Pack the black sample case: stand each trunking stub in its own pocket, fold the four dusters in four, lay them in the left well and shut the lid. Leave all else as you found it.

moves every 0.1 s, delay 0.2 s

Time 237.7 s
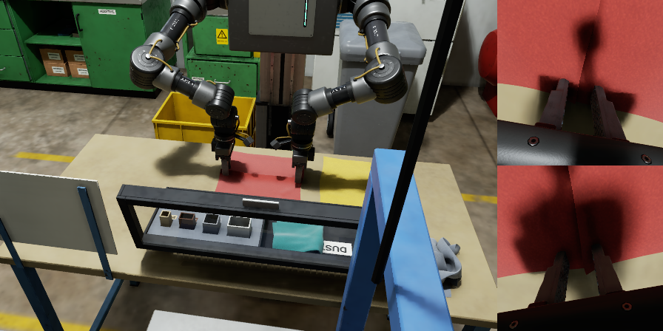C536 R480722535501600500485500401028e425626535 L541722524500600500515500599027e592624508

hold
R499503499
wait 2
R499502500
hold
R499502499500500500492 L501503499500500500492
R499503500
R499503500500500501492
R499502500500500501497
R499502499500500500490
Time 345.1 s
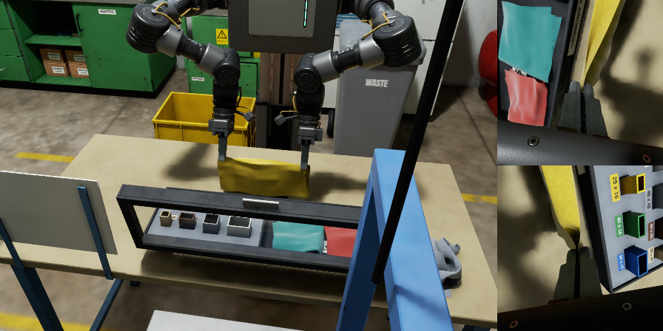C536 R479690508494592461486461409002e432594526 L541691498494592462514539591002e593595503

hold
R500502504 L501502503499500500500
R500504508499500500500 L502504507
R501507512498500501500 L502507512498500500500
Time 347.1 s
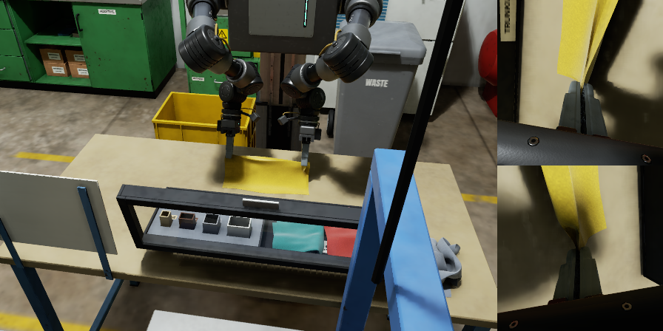C536 R483709535493588453486453413002e470609522 L545709525493588454513547587002e563610509

R501517510 L502517509
R501514508 L502514507
R500510505 L502511506
R500506502
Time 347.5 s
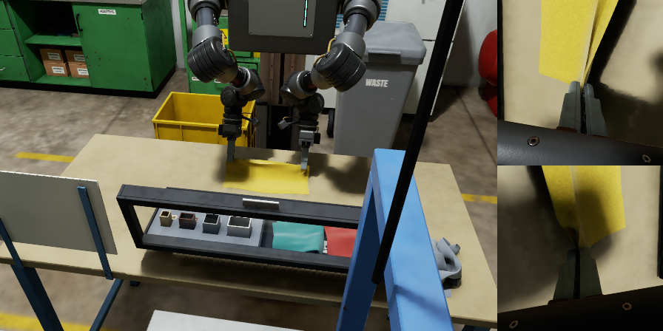C536 R484715539493588454486453413002e473617524 L546715528493588454513547587002e561618511

hold
hold
hold
R500499501 L500499501
R500498502500500500510e500503501 L501499502500500499510
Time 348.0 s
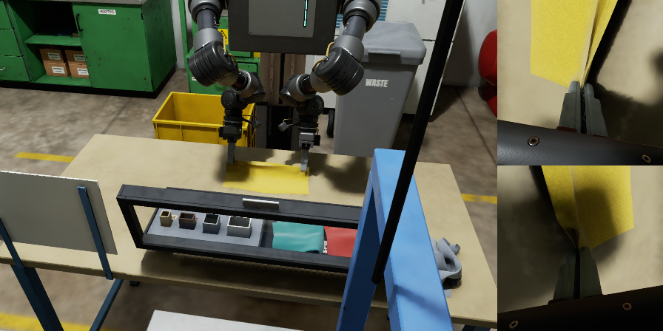C536 R484716539493588453486453413002e473619524 L546716529493588454513547587002e561619512

R500498503 L501499502
R500498503500500500521 L501498502500500500521
R500498502501500500500 L500497502501500500500
R501497502501500500507 L500497502
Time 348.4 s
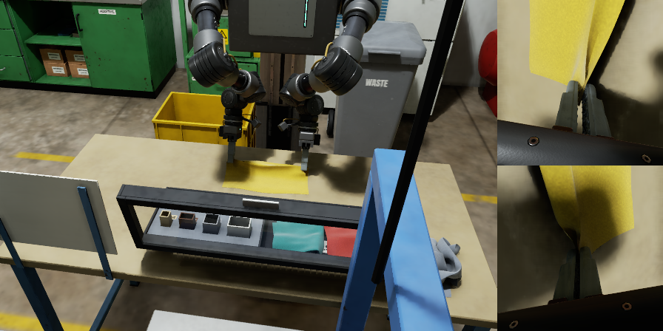C536 R484716540493588454487453413019e474620525 L546716530493589454514546587023e560619513

R501495502501500500500 L500495502501500500500
R501493503502500500500 L500493503502500500505
R500490505503500499500 L501490505503500499500
R500488506504500499504 L501488506504500499500
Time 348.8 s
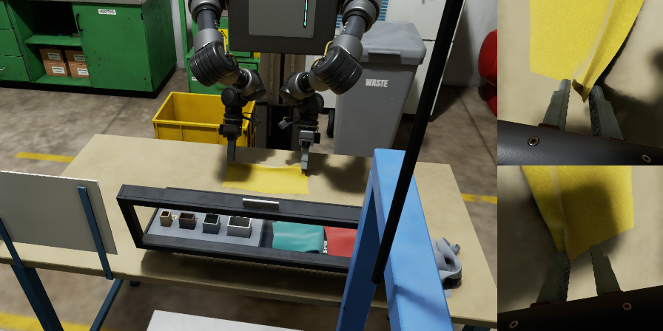C536 R484714541493589455487454412026e474618524 L546714531493589455514545588028e560617512

R501486506504500499500 L500486506504500500500e499482496
R501487505504500500500 L501487505504500499500e497479496
R501489504503500500500e499485496 L501489504503500499500e495482498
R500493503503500500500e502486497 L501493504503500500500e497484499
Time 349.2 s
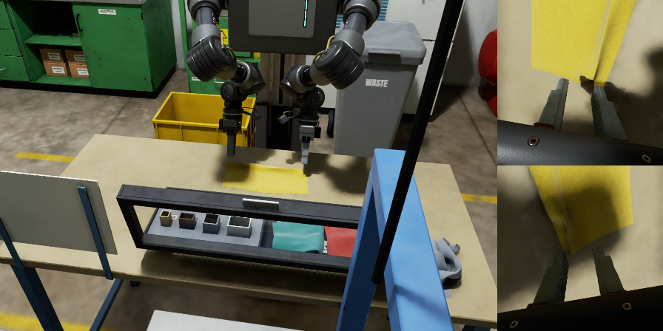C536 R484708544494592460486460409030e472612523 L546709533494592461514540591028e559611510

R500496502 L500496502e498490499
Le499496501
hold
R500500500
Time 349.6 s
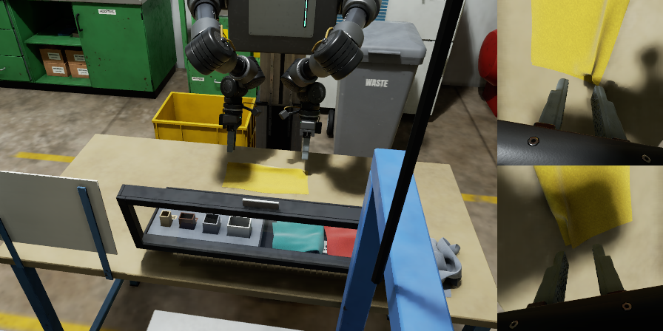C536 R484707545494593463486462408030e472608522 L547707534494593463514537592028e558606510

hold
hold
R499499500500500499503 L499500500501502499505
R496499499501500499505 L497499499502505497508
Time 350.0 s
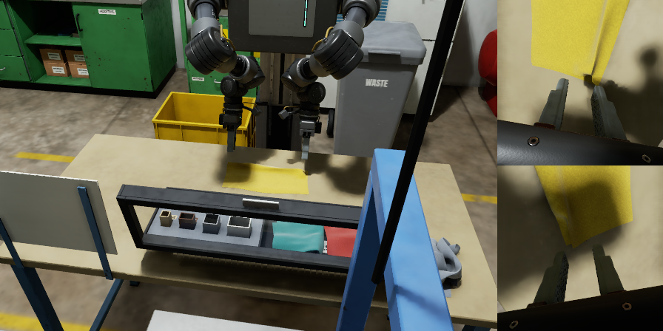C536 R484707545494593463486462408030e472608522 L547707534494593463514537592028e558606510

R493499499502500500500 L493499497503509496500
R490498499503500500500 L490499496504512495503
R489497498504500499500 L489499496505515494500
R488497498504501499504 L489499496505516493503
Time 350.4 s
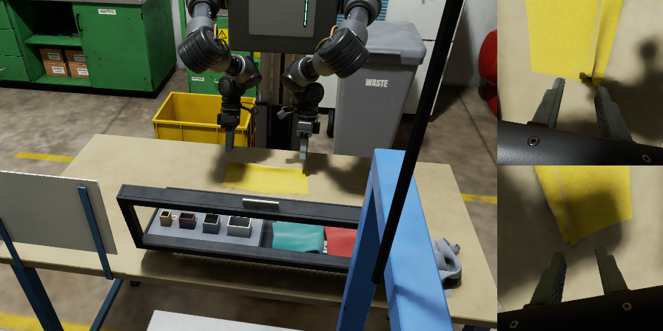C536 R482706544494594465486465408035e465607521 L544706533495594468527532591039e563604508

R488498498503500499500 L489499496506516493500
R488497499503500499500 L489499496506515493503e512499496
R488497498504500499500 L489499496506515494500e509498497
R488497498504500500505e462497508 L490499496505516494503e501496498
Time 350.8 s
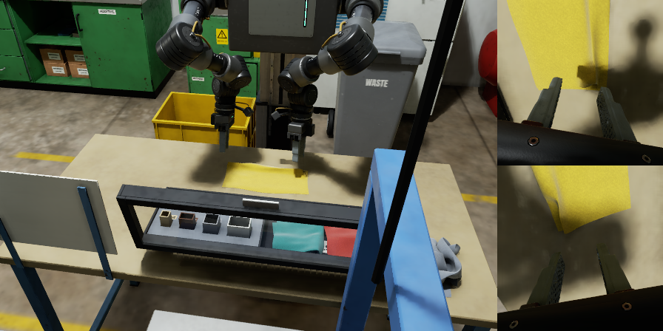C536 R477705543495595470485469406039e449605522 L539706531499597476549522584045e567602506

R488497498504500500500e462501510 L490499495505516493500
R488497499504500499500e463501512 L489499496505516493503
R488497498503500499500e465501512 L489499496505516494500
R488497498503500499505e468500513 L489499495505516494500
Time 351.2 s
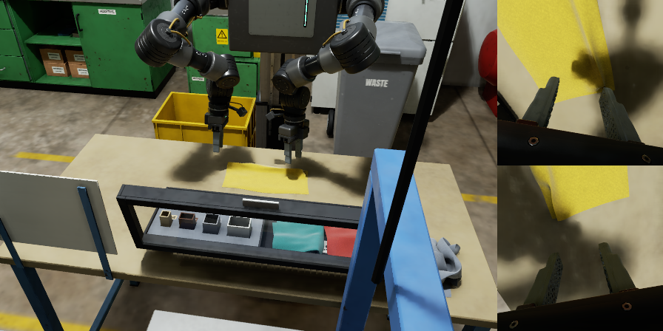C536 R472704542496597476485475404044e434604526 L535706529504599483569510572051e567600507

R488498499504500499500e471498514 L489500495505516495500
R489498498503500499500e474497512 L488502497504516497505
R489499499503500499500e475500513 L488504497504517499500
R490499499503500499505e477501513 L487505497503517500500e501507500
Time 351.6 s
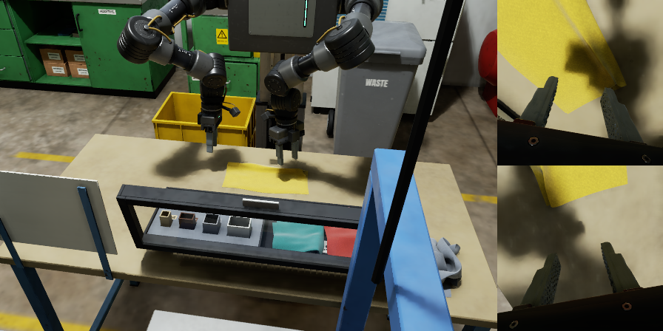C536 R467703542497598480485480403049e422603531 L530706527507599489584500554056e563598507

R489499499503500500500e480501512 L486506496503517501500
R489499499503500500500e481499511 L487506497503517501505
R489499499503500500500e484497510 L487506497503518501500
R489499499503500499504e485494510 L487506497503518501503e500507501
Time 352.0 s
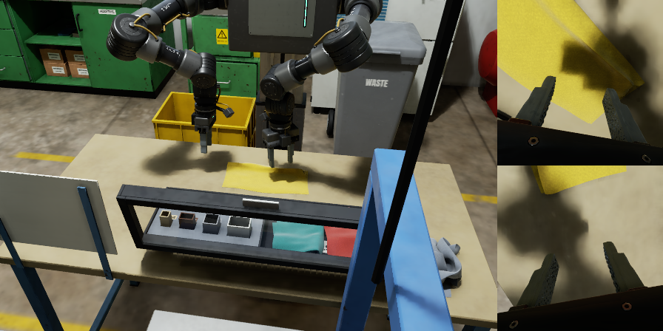C536 R462702541497599485485485402054e413603536 L524709526504600493596498528061e563601508

R489498499503500499500e485494510 L486505497503518501500e501509501
R489499499503500499500 L487505497503517501500e501511501
R489499499503500500500 L487506497503517501500
R490499499503500500500 L488507497503516501500e498510502
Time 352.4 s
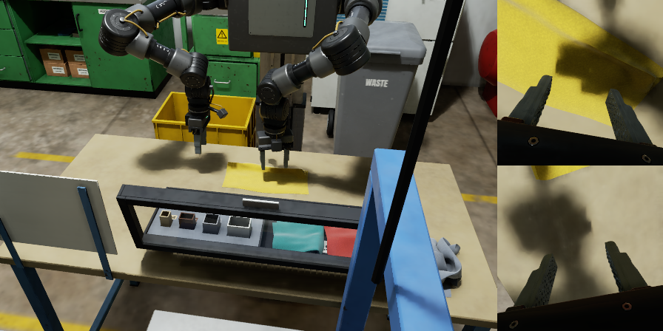C536 R458702541499599489485489402058e406601540 L519711525502600496600498506064e562604508

R491499499503500500500 L490509498502513501500e501515502
R492499498503500500503 L493512499502510501500
R494499498 L496516499
R497500499501500499500 L498517500500502500500e500518504
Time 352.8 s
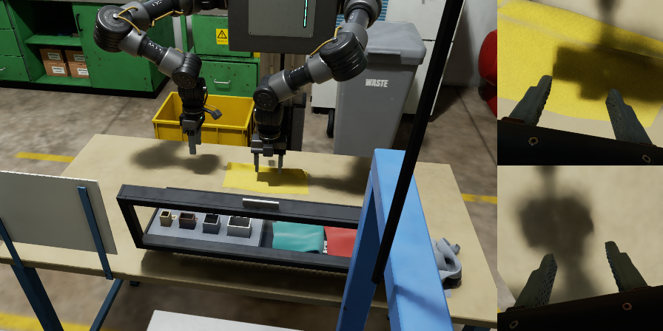C536 R453701540498600494485493401058e403600543 L515715524500600500599500485064e562609509

R498500500 L500514500e504519503
R498500500501501500500 L501509500e505514502
L501505500
hold
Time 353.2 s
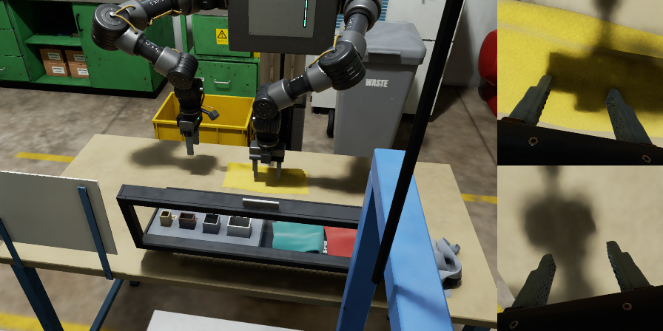C536 R452702540499600494484494401061e401599544 L515720524501600500599499485064e562616511

hold
hold
L499500500
L499501500
L500502500
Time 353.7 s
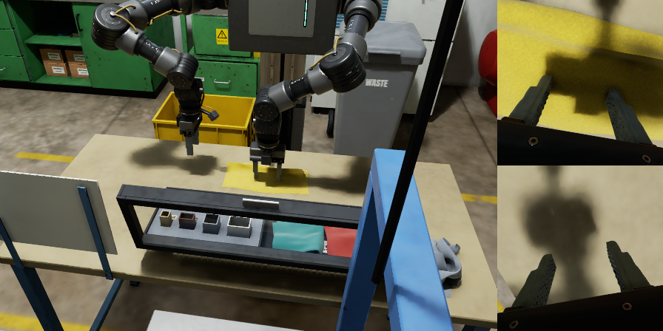C536 R452702540499600495484495401061e401599544 L515721524500600500599500485064e563616511

L501503500
L501503500
L500503500
L500503500500500500497
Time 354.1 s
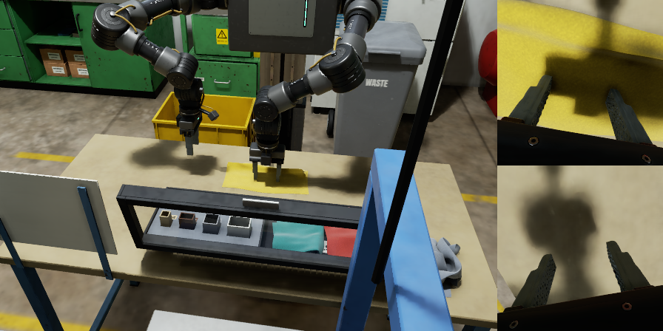C536 R452702540499600495484495401061e401599544 L514722524500600500599500485064e563617511

hold
hold
L500503500500500500497
L500503500500500500490
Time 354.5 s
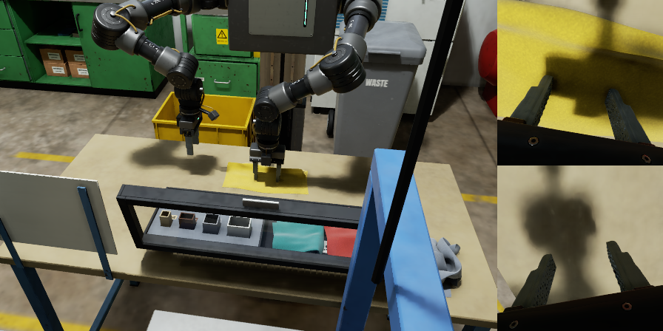C536 R452702540499600495484495401061e401599544 L514722524500600500599500485062e563617511

hold
L501502500500500500509
hold
hold
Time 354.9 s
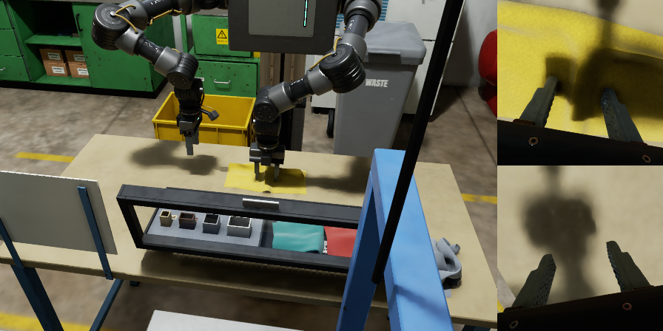C536 R452702540499600495484495401061e401599544 L514722524500600500599500484052e563617511

hold
L500503500500500500495
hold
hold
hold
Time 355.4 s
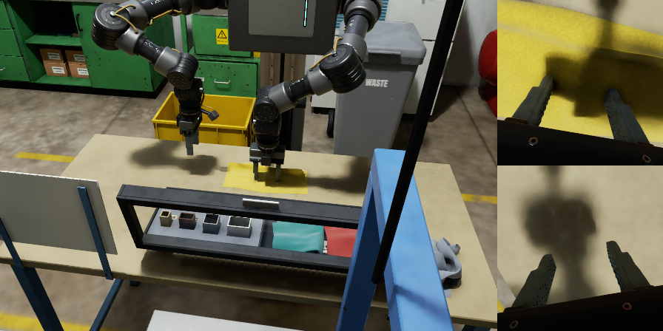C536 R452701540499600495484495401061e401599544 L514722524500600500599500484060e563617511

L501502500500500500495
hold
L500503500500500500495
hold
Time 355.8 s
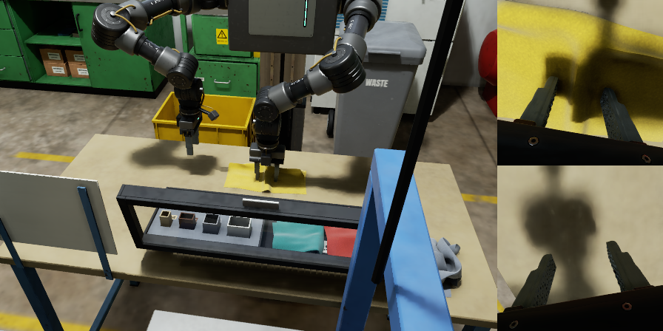C536 R452702540499600495484495401061e401599544 L514722524500600500599500484051e563617511

L500503500500500500495
hold
L500502500500500500495
hold
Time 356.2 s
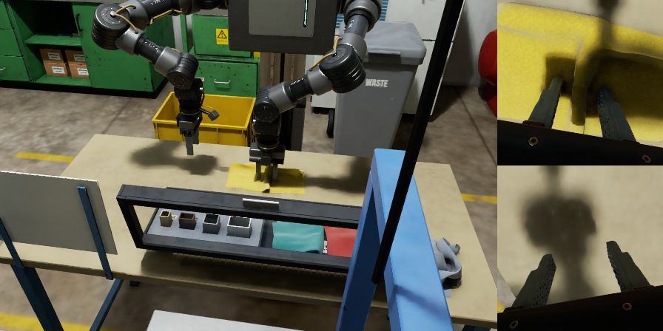C536 R452701540499600495484495401061e401599544 L514722524500600500599500484041e563617511

L501503500
hold
hold
hold
hold
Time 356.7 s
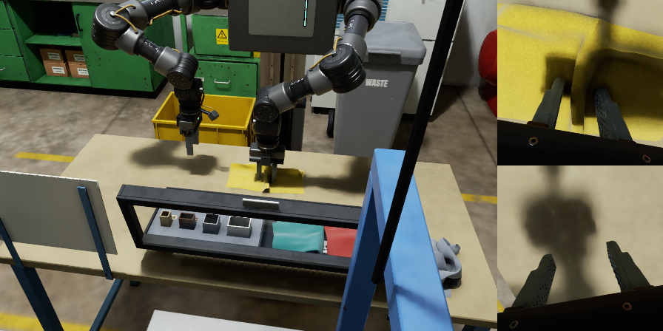C536 R452702540499600495484495401061e401599544 L514722524500600500599500484036e563617511

hold
hold
L500502500
hold
L500503500
hold
hold
hold
hold
hold
L501502500
hold
L500503500
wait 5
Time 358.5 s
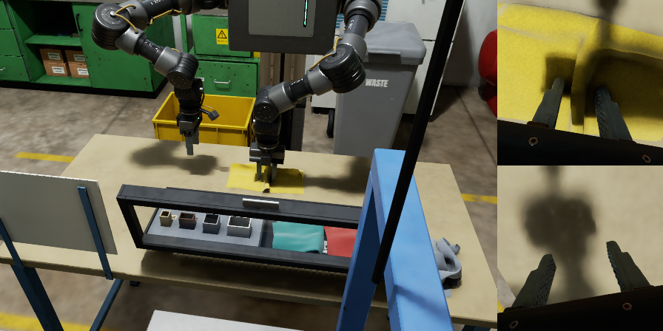C536 R452702540499600495484495401061e401599544 L514722524500600500599500484036e563617511

hold
L501502500
hold
L500503500
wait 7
L500502500
hold
L500503500
hold
hold
hold
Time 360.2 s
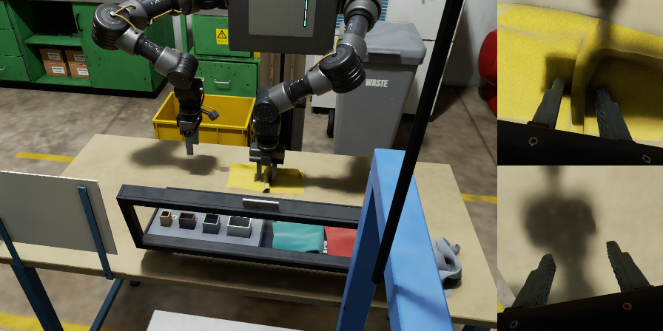C536 R452702540499600495484495401061e401599544 L514722524500600500599500484036e563617511

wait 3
L501502500
hold
L500503500
hold
hold
L500503500500500500495
hold
hold
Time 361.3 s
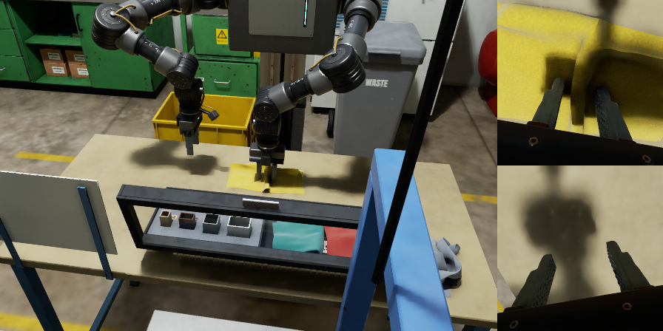C536 R452701540499600495484495401061e401599544 L514722524500600500599500484036e563617511

L501502500500500500497
hold
L501503500
L500503500500499500497
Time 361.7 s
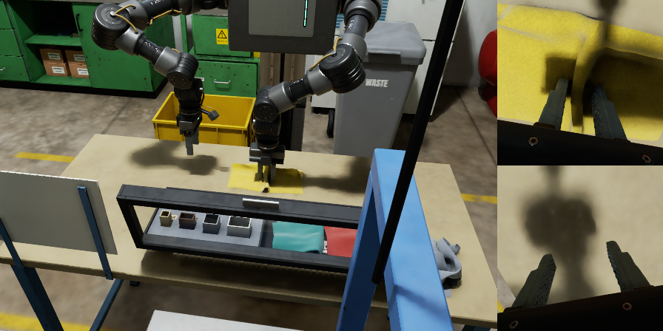C536 R452702540499600495484495401061e401599544 L514722524500600500599500484029e563617511

hold
L500503500500500500495
hold
L500503500500500500494
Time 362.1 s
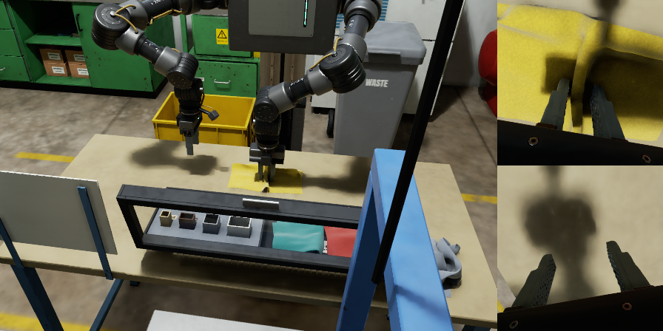C536 R452701540499600495484495401061e401599544 L514722524500600500599500485022e563617511

hold
L501502500500500500492
L501503500500500500492
L500503500500500500495
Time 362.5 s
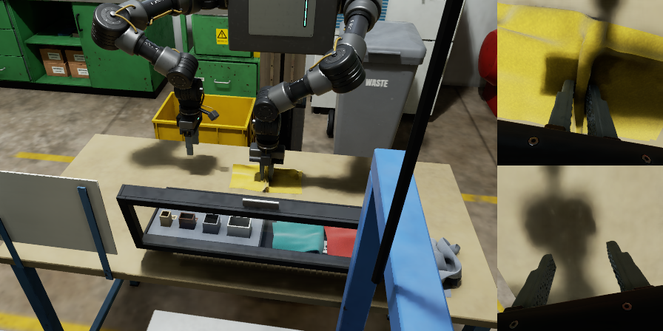C536 R452702540499600495484495401061e401599544 L514722524500600500599500484011e563617511

L500503500500500500495
L501503500500500500495
L501502500500500500495
L500503500500500500495
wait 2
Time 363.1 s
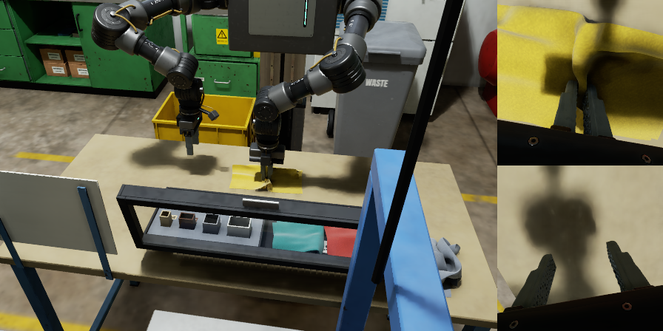C536 R452702540499600495484495401061e401599544 L514722524500600500599500484009e563617511

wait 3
L500500500
L500497500
L500492500501499501500
L500487500501499502500
L501485499
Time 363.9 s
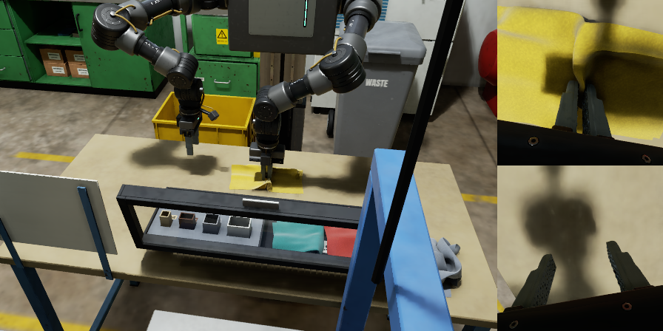C536 R452702539499600495484495401061e401599544 L514720524499600500599501485007e563616510

L501485498501500503500
L501484496501500504500
L502483494501500505500
L502482494501500505500
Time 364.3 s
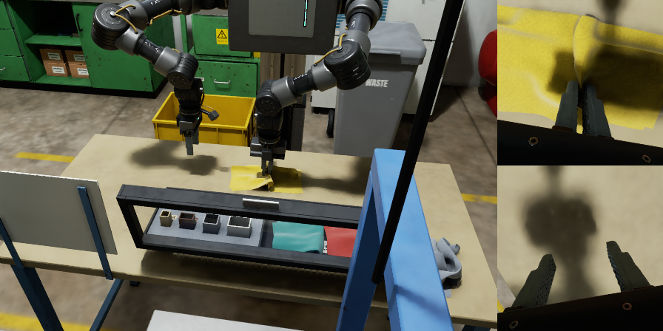C536 R452702540499600495484495401061e401599544 L514715523496600501599504485007e568612508

L501480493501500505500
L501480493501500505500
L502481492501500506500
L503481491501500506500
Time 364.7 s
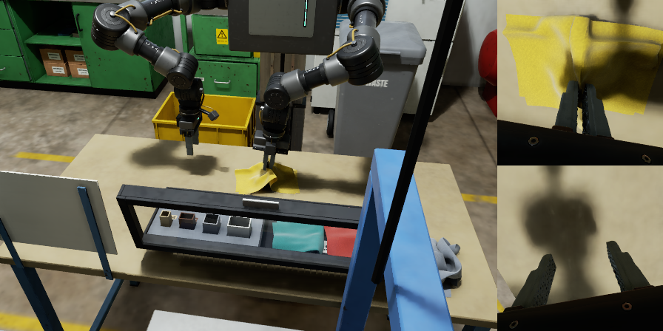C536 R452702539499600495484495401061e401599544 L515707520489599502598511485007e575607505

L504480490501500507500
L504479488501500507500
L505479488502500507500
L504478488502500507500e526485497
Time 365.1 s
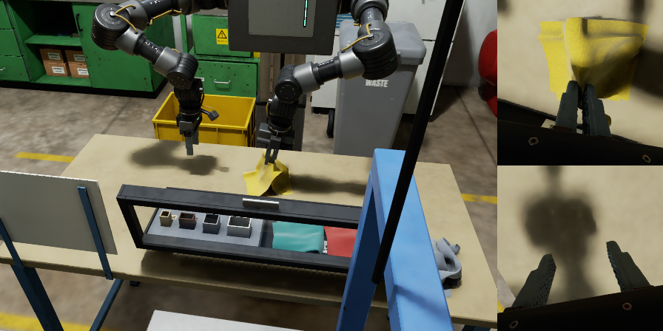C536 R452702539499600495484495401061e401599544 L516698516480598503597520485007e585602503

L505478488501500507500
L505478488501500507500
L504478488501500506500
L504483490501500505500
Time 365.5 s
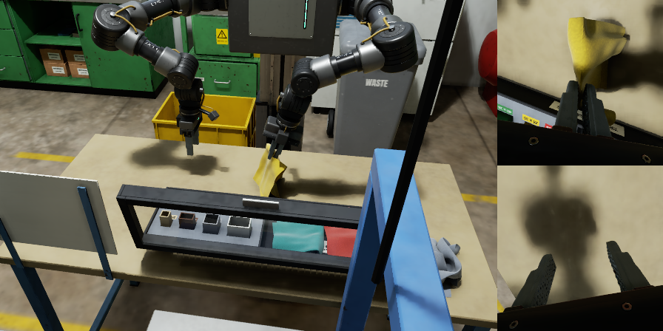C536 R452702540499600495484495401061e401600544 L518689511470595505594530486007e596597503

L503488493501500504500
L501494496
L500497498500500501500
hold
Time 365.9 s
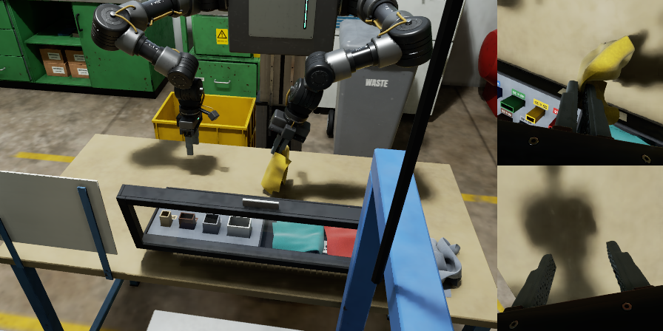C536 R452702540499600495484495401061e401600544 L520683507464593506592537486007e602595503

L500500501
hold
hold
hold
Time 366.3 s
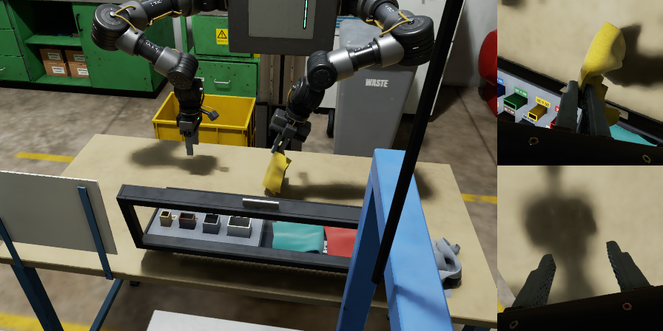C536 R452702540499600495484495401061e401600544 L520683507463593506592537486007e602595503

hold
L500500500
hold
hold
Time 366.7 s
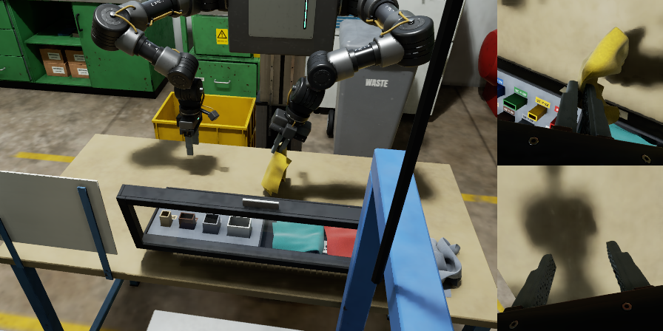C536 R452702540499600495484495401061e401600544 L520683507463593506592537486007e602595503

hold
hold
hold
hold
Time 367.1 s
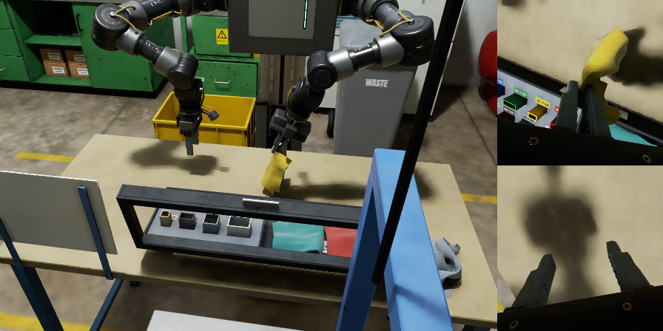C536 R452702540499600495484495401061e401600544 L520683507463593506592537486007e602595503

hold
hold
hold
hold
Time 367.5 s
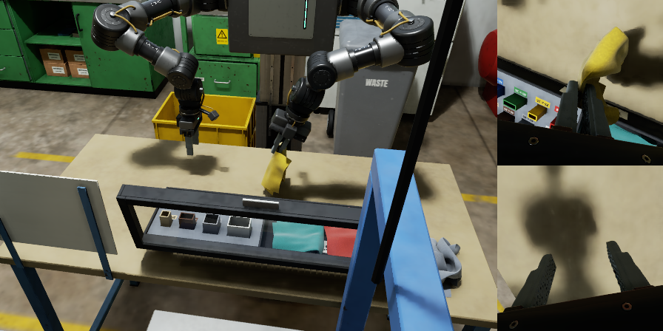C536 R452702540499600495484495401061e401600544 L520683507463593506592537486007e602595503

hold
hold
hold
hold
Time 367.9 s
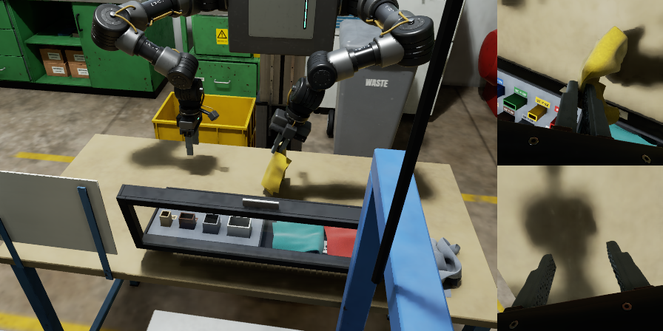C536 R452702540499600495484495401061e401600544 L520683507463593506592537486007e602595503

hold
hold
hold
hold
hold
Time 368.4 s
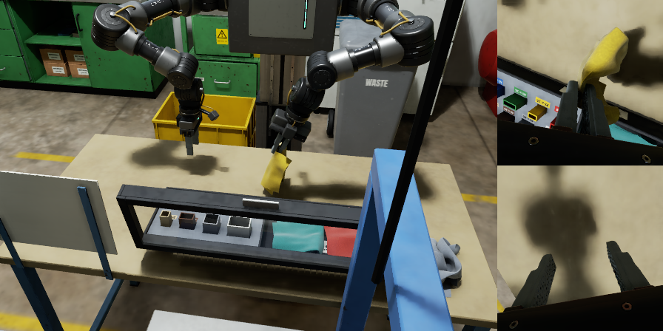C536 R452702540499600495484495401061e401600544 L520683507463593506592537486007e602595503

hold
L504496495499500499500
L509492488498499497500
L514486480496499495500
L518483476495499493500
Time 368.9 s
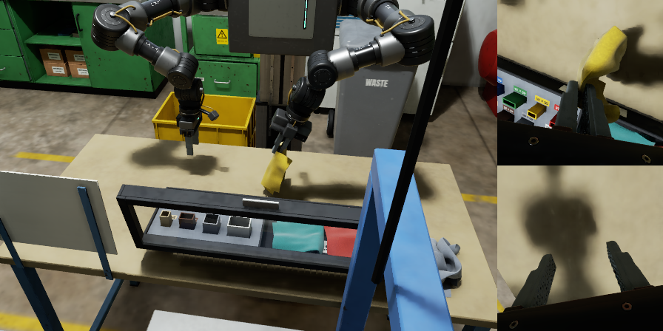C536 R452702540499600495484495401061e401600544 L521681505465594504593535486007e603593503

L520481473495499492500
L520481472495499492500
L519484472494499492500
L518489471493499491500
